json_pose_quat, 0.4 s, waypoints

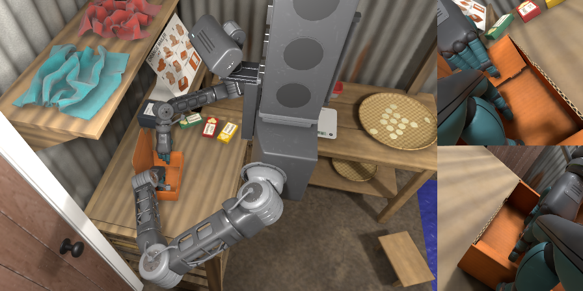R 452 -104 51, 1 -4 -100, -13 99 -5, 18, tips 15 27 124, 15 76 125, 6 44 74, -10 40 66. L 448 25 29, 0 0 -100, -11 99 0, 18, tips 15 -24 124, 15 -70 125, 7 -43 72, -10 -41 65. Base. Camera 65 652 1216, 12 -59 -80, -98 -19 -2
{"right": {"position": [0.452, -0.104, 0.051], "rotation": [0.006, -0.064, 0.998, -0.022], "gripper": 0.018, "thumb": [0.015, 0.027, 0.124], "index": [0.015, 0.076, 0.125], "middle": [0.006, 0.044, 0.074], "ring": [-0.010, 0.040, 0.066]}, "left": {"position": [0.448, 0.025, 0.029], "rotation": [0.002, 0.056, -0.998, 0.000], "gripper": 0.018, "thumb": [0.015, -0.024, 0.124], "index": [0.015, -0.070, 0.125], "middle": [0.007, -0.043, 0.072], "ring": [-0.010, -0.041, 0.065]}, "base": [0.000, 0.000, 0.000]}

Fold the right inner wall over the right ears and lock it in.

{"right": {"position": [0.451, -0.109, 0.048], "rotation": [0.006, -0.064, 0.998, -0.026], "gripper": 0.002, "thumb": [0.015, 0.033, 0.123], "index": [0.016, 0.070, 0.125]}, "left": {"rotation": [0.002, 0.056, -0.998, 0.001], "gripper": 0.020, "thumb": [0.015, -0.022, 0.124], "index": [0.015, -0.071, 0.125], "middle": [0.007, -0.043, 0.074], "ring": [-0.010, -0.040, 0.067]}}
